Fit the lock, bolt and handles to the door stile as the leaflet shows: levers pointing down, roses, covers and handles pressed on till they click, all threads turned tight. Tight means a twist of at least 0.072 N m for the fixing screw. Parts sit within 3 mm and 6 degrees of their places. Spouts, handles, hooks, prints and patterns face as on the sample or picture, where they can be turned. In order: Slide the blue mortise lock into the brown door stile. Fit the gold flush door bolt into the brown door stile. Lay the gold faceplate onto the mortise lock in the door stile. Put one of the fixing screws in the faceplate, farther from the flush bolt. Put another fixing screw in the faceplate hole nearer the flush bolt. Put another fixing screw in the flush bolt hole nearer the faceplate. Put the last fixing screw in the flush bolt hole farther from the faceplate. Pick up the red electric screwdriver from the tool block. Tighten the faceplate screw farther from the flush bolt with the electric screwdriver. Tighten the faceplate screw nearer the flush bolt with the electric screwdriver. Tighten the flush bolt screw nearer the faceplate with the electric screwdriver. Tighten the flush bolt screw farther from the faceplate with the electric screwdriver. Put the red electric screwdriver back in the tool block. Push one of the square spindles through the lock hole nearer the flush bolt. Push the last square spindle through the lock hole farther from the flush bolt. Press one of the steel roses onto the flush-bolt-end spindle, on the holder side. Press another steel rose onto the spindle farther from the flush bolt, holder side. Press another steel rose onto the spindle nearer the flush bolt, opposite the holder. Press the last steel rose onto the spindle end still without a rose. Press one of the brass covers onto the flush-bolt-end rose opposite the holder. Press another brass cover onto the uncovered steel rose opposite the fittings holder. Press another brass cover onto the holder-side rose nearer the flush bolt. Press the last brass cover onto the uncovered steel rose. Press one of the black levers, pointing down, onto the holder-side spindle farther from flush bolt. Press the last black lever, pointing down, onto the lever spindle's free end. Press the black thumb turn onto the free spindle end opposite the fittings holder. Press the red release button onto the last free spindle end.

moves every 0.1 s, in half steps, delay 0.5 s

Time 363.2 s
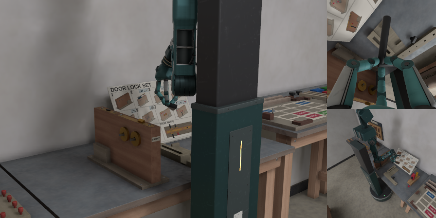C513 R501590666503599487582490444015t500485650i514508652m486508650e517561605

R409468436485450519500i466481470m532484476
R407478436481444519500i466481470m532485476
R405492436475440518500i466481470m532485476
R404502439471438516500i466481470m532485476
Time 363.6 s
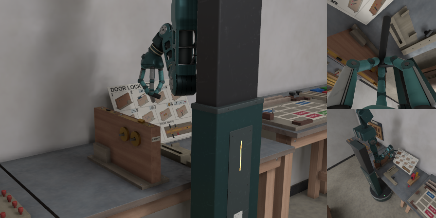C513 R485577655495598481590497457015t500485650i514508652m486508650e516561608

R406516438469438512500i465482470m532485476
R410530440467440510500i465482470m532485476
R418544440464444504500i465482470m533486476
R426554439464448498500i465482470m533486476
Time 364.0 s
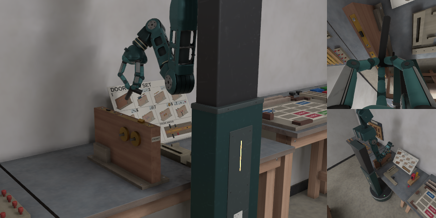C513 R466571641491595469599506490015t500485650i514508652m486508650e513561614

R439564436464454495500i465482469m533486476
R455572433465458488500i465482469m533486476
R481574431469464480500t501522486i465482469m533486476
R501574430472470476500t501522486i465482469m533486476
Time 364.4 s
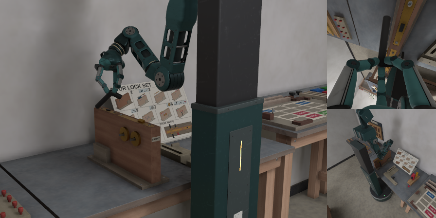C513 R448573628503585448594515530015t500485650i514508652m486508650e503559621

R525570428478474467500t501522487i465482469m533487476
R545566427485476461500t501522487i465482469m533487476
R561558432495478454500t501522487i465482469m533487476
R572550437506482447500t501522487i465482469m533487476
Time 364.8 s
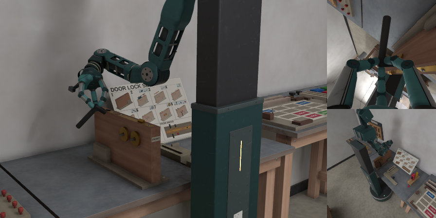C513 R437585614528569433580522556015t500485650i514508652m486508650e489554625

R565540447520490446500t501522487i465482469m533487476
R551534454531498450500t501522487i465482468m533487476
R534524468530504464500t501521487i465482468m533487476
R523516482522504476500t501521487i465482468m533487476
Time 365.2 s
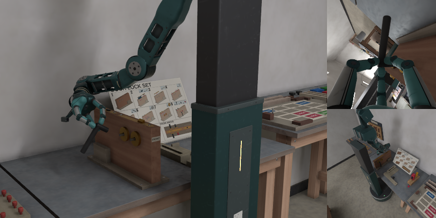C513 R441599599556547432572514568015t500485650i514508652m486508650e477549625

R514508495513502487500t501521487i465482468m533487476
R508502501t501521487i465482468m533487476
R504500504502500500500t501521488i464482468m533488476
Rt501521488i464482468m533488476
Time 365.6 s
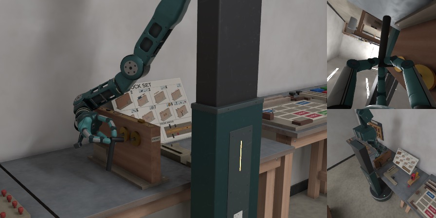C513 R455608588575529441565480573015t500485650i514508652m486508650e474549619

Rt501521488i464482468m533488476
Rt501521488i464482468m533488477
Rt501521488i464482468m533488477
Rt501521488i464482468m533488477
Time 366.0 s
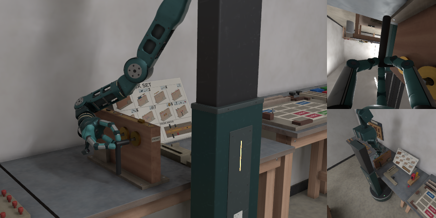C513 R459610586578526443563465569015t500485649i514508652m486508650e477551617

Rt501521488i464482467m533488476
R504498504t501520488i464482467m533488476
R508492505502500502500t501520488i464482467m533488476
R511492507t501520488i464482467m533489476
R511496507502500500500t501520488i464482467m533489476
R511498507t501520489i464482467m533489477
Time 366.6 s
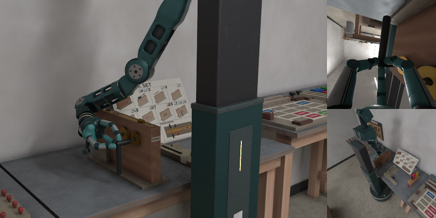C513 R459610586578527443563465569015t500485650i514508652m486508650e478551617

R511500507t501520489i464482467m534489477
R509500509t501520489i464482467m534489477
R511500509t501520489i464482467m534489477
R515498511t501520489i464482467m534489477
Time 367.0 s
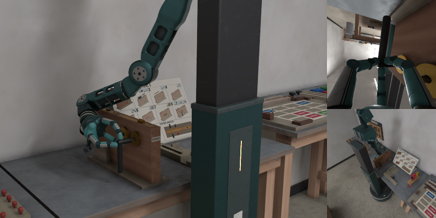C513 R460609587577529443563464569015t500485650i514508652m486508650e481553616

R515498511t501520489i464482467m534489477
R515500511t501520489i464482467m534490477
R517500511t501520489i464482467m534490477
R521500513t501520489i464482466m534490477
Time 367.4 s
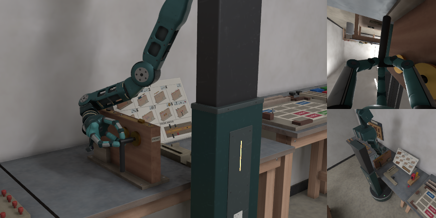C513 R462609589577528443563464568015t500485650i514508652m486508650e483554616

R523498516t501520488i464482466m534490477
R525498516t500524484i467481470m531482475
R525498516
hold
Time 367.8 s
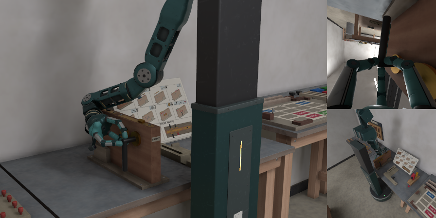C513 R464609590577529443564464568015t500485650i514508652m486508650e486555617

hold
R517498511
R510498505t500519489i473485480m525486483
R506498502t500507497i490494495m509495496
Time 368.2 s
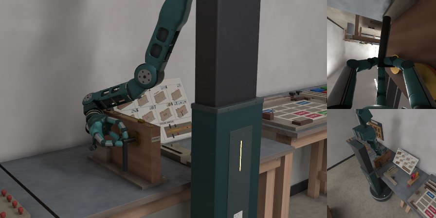C513 R464609590576529442565465567015t500485650i513508652m485508650e488555617

R502498500t500499500i501500500m499500500
R500498500t500499500m499501500
Rt500498500i502501500m498501500
R496498502t500498500i502501500m498501500
R492496505t500494500i507504500m495503501
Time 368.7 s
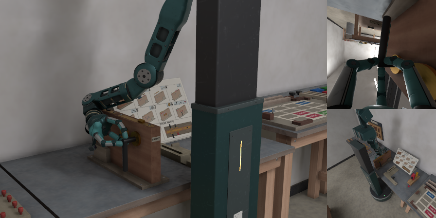C513 R464609590577529443564464568015t500485650i513508652m485508650e487555617

R485494511t500492501i509505500m494504501
R475492516m494503501
R459490513t500496501m496502501
R446486508500500504500t500496501i503502500m496502501
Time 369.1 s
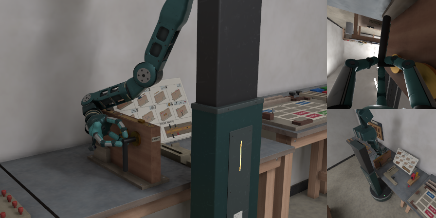C513 R464609590577528443563464568020t500482651i515509652m484509650e485555617

R435474511503498520500
R427460517506496536500
R428446527507494548500
R432436535510492553500
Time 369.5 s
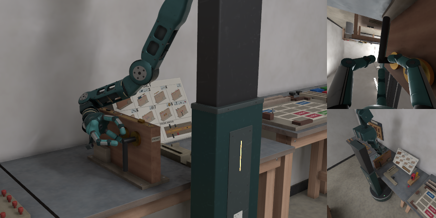C513 R460607593577528443563464569036t500474651i523514652m478513651e482553618

R437428540512492553500
R439426540514492553500
R443426542516494551500
R447424542518496551500
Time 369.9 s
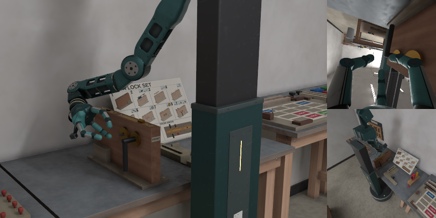C513 R446602596573542446567473569042t500471652i526515652m475515652e475549620

R451424540520498551500
R454424537521498549500
R456424535521498549500
R456424533521498549500
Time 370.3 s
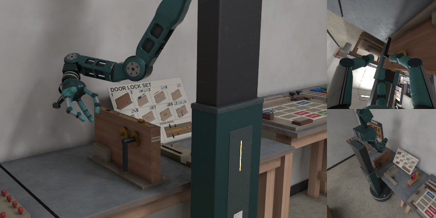C513 R432588604553572455570493571042t500471652i526515652m475515652e476550620

R456424533521500549500
R458424533523502547500
R458424531523502547500
R460428529523502547500
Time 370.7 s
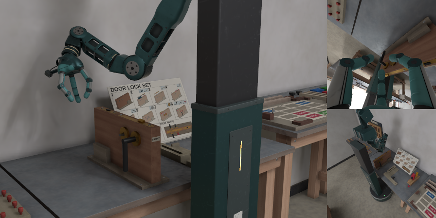C513 R421573613524592468568508573042t500471652i526515652m475515652e476549622

R464436527521502541500
R469446522518502535500
R479462515512500523500
R487476509507500516500
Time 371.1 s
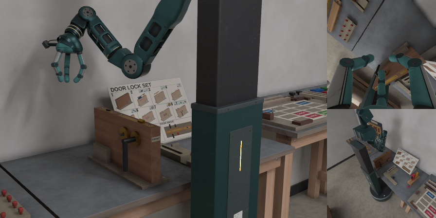C513 R412557620490598484564518575042t500471652i526515652m475515652e474548624

R492490505
hold
R500500500
hold
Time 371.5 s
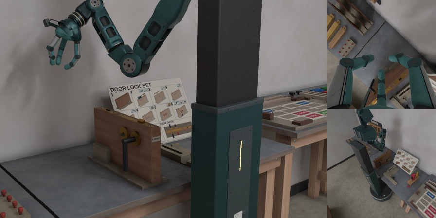C513 R404544626463593498559525577042t500471652i526515652m475515652e473547625

hold
B498500495
B495500487
B492500477
B488500468
B484501459
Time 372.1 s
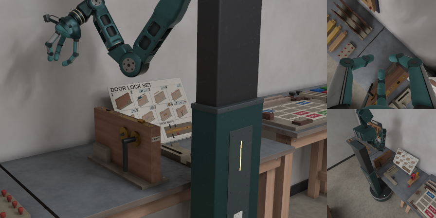C513 R402542626459591500558526578042t500471652i526515652m475515652e473547625

R502498500 B481501450
R502498500502502500500 B479501442
B476501437
R500500500 B473502430
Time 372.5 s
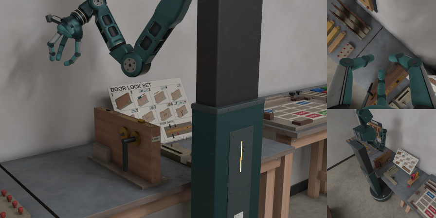C513 R404542629460591501560526576042t500471652i526515652m475515652e475547625

R502500500 B472502424
B471502420
B469502418
B468503415
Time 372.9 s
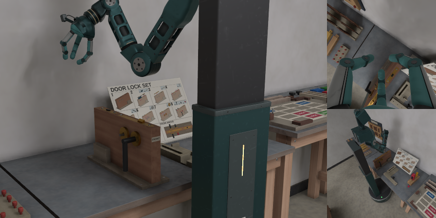C513 R416542641460591507570526567042t500471652i526515652m475515652e484547627

B467503414
B468503414
R500500500 B468503417
B469503418
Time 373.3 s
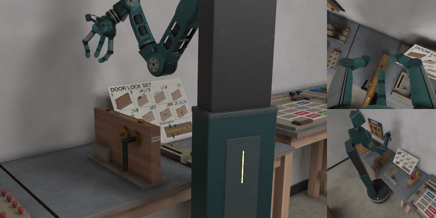C513 R436542655463591516583525550042t500471652i526515652m475515652e500547627

B470502422
R498500500 B472502426
B474502431
R498500500 B476502436
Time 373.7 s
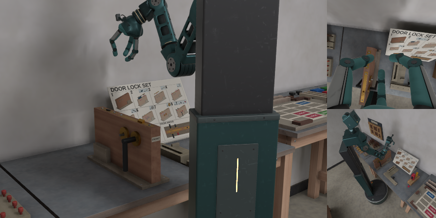C513 R462542665468591524593525528042t500471652i526515652m475515652e517547622

B479502444
B482501453
B485501461
R498502502 B488501469
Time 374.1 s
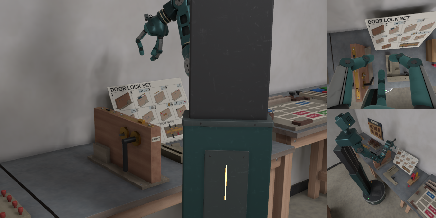C513 R488542669474591531597525507042t500471652i526515652m475515652e532547614

B492501477
R498500500 B496501487
R498500502500498500500
hold
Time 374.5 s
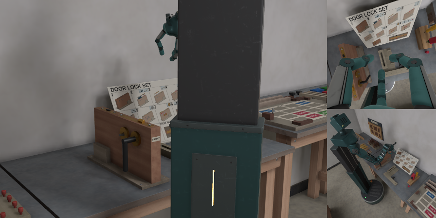C513 R507542668479591535596525490042t500471652i526515652m475515652e541547607

hold
hold
hold
hold
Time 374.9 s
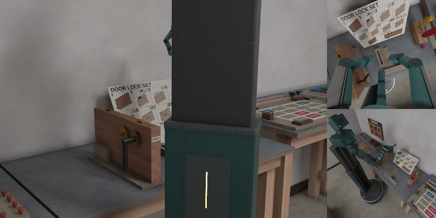C513 R514542666482591536595525484042t500471652i526515652m475515652e545547603

R500502500 B500500500
R500514500e500514500
R500532500e500532500
R500546500e500546498
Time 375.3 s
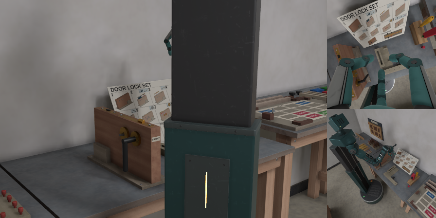C513 R514542667482591536596525484042t500471652i526515652m475515652e545547603

R500554500e500548494
R500552500e502548494
R500548500e500546498
R500544500e500544500
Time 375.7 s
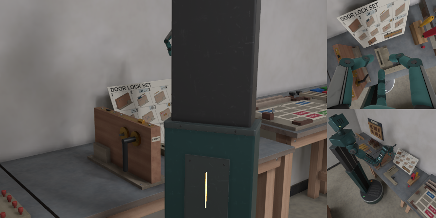C513 R514543666482591536595525484042t500471652i526515652m475515652e545547603

R500542500e500542502
R500542500e500542500
R500538500e500540504
R500526500e499534510
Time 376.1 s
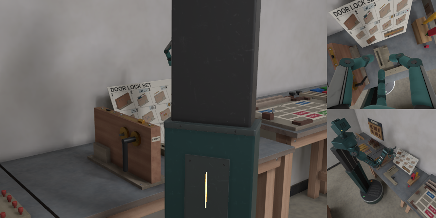C513 R514554666482591536596525485042t500471652i526515652m475515652e545557602

hold
hold
hold
hold
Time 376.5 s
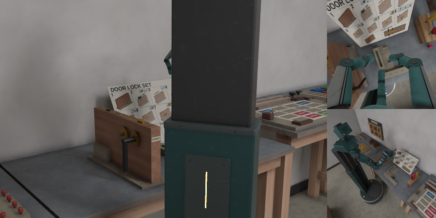C513 R514563667482591536596525485042t500471652i526515652m475515652e545566602

hold
R508510499498498498500
R514522501496496496500
R528542502493494490500
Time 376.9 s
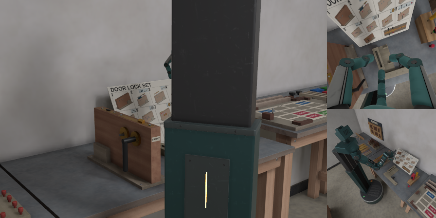C513 R514566667482591536596525485042t500471652i526515652m475515652e545570603

R540558503489490487500
R550576505485488485500
R556588504483486485500
R560594502483484485500
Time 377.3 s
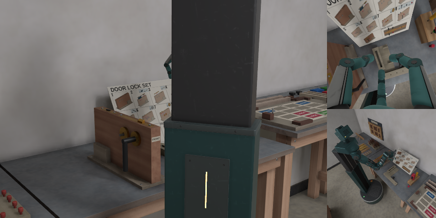C513 R515566666482592536596525485042t500471652i526515652m475515652e545570603

R560592500483484485500
R560590498483484487500
R560590496485484489500
R564590494485484491500
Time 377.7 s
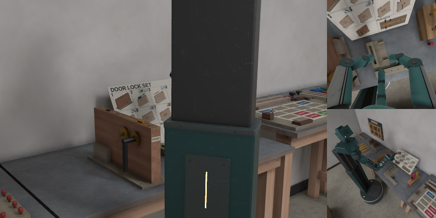C513 R522578667487595528598516490042t500471652i526515652m475515652e548572602

R564590492485484493500
R556582492488484495500
R546574493490484495500
R532556494492488497500
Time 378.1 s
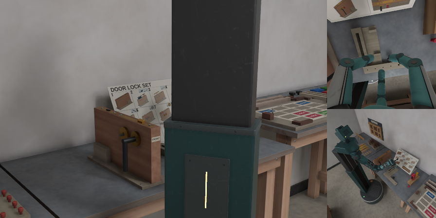C513 R535597667494599515600506500042t500471652i526515652m475515652e552572600

R516540495496494498500
R506522500500498498500
R502510500
R500502500
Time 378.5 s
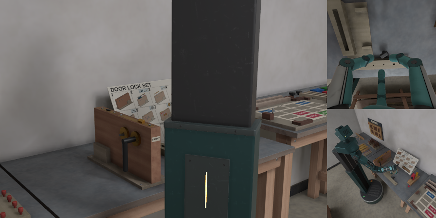C513 R547616665498600504599502511042t500471652i526515652m475515652e556572600

R500502500
hold
hold
hold
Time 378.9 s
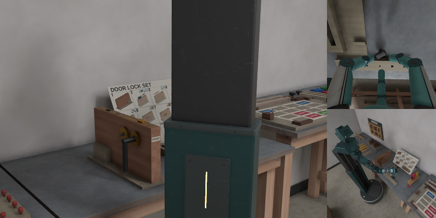C513 R552625664500600500599500517042t500471652i526515652m475515652e557571602

R500510500
R500522500
R502538502
R502548504498498500500
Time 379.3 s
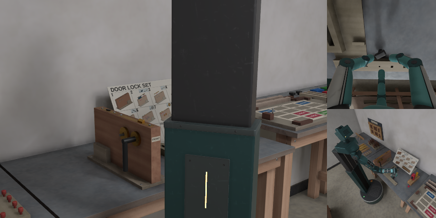C513 R552625664500600500599500517042t500471652i526515652m475515652e557571602

R502544504
R500534502t500502500i498499500m502499500
R500526500t500504500i496498500m503498500
R500518500t500504500
R500510502t500504500i496498500m503498500
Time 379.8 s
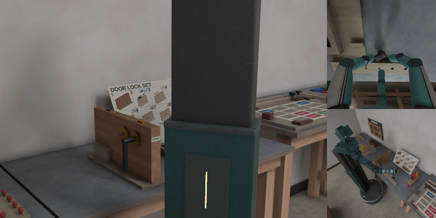C513 R552630664500600500599500517042t500471652i526515652m475515652e557571602

R500506500t500504500i496498500m503498500
Rt500504500i496498500m503498500
R500500500t500504500i496498500m503498500
Rt500504500i496498500m503498500
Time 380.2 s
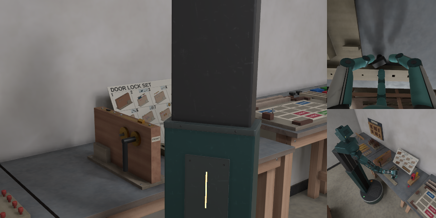C513 R552637664500600499598500518039t500473652i524514652m476514652e558570604

Rt500504500i496498500m503498500
Rt500504500i496498500m503498500
Rt500499500i498499500m504498500
Rt500510495i487492493m513492493
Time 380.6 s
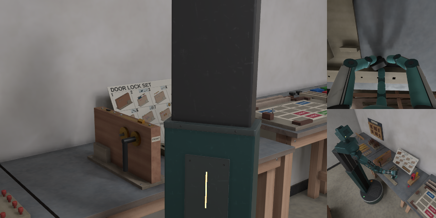C513 R552639664500600499598500518029t500478652i520511652m479512652e558569604

Rt500522487i473485481m526485482
Rt500531480i465480470m535480470
Ri469482473
R500498500i474485479
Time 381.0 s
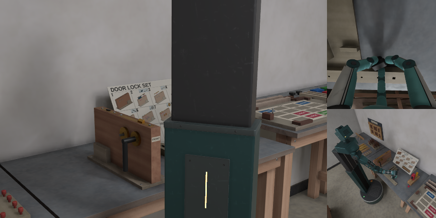C513 R552639664500600499598500518022t500482653i516509653m482510652e558569604

R500488500i476486480m534480471
R498476500t500529481m534479471
R494458496504502498500m534479471
R485444493508506493500m534479471
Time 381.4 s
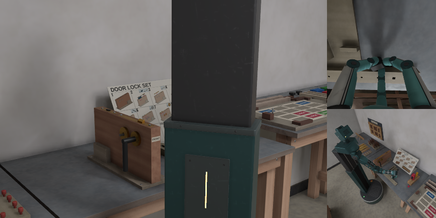C513 R552639664500600499598500518012t500484651i509505648m485509651e558569604

R467428486513508485500i476486481m533478471
R446418480519510479500t500532478i473484477m536477466
R434412472524512476500i473484476m536476465
R432412471526516476500m536476465
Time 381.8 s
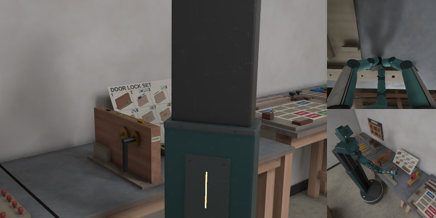C513 R552636665500600500598500518012t500484651i508505648m485509651e557570604

R432410469529516480500i473484477m536476465
R432410469531518482500t499532477i473484477m536475465
R434410469535518486500t499532477m536475465
R436410466537518489500t499532478i473484478m536475465
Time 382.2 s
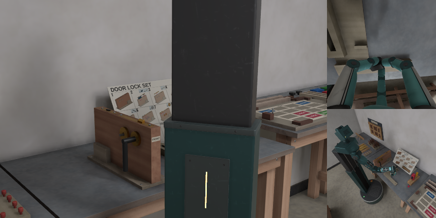C513 R546622662510599508599489512011t500484651i508505648m485509651e552575595

R437410464538518493500t499532478i474484478m536475465
R440412466538518495500t499532477i474484478m536474464
R446420468536518498500t499533477i474484478m536474464
R452430471532516498500t499533477i474484479m536474464
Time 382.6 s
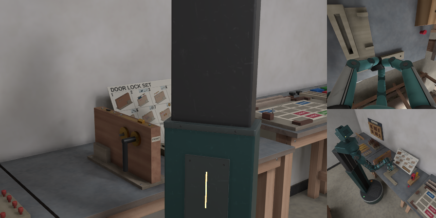C513 R533604656526593526596474497011t500484651i508505648m485509651e544580585

R467448480524510498500t499533477i475484479m536474464
R479468489516506499500t499533477m536474464
R492484497t499533476m536474463
Rt499533476i475485480m536474463
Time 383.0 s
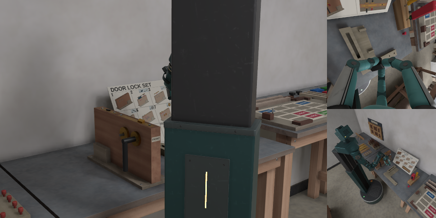C513 R520585650536581545593472477011t500484651i508505648m485509651e536581579

R500500500500500500500t499533476i475485480m536473463
Rt499533476i476485481m536473463
Rt499533476i476485481m536473462
Rt499533475i476485481m536473462
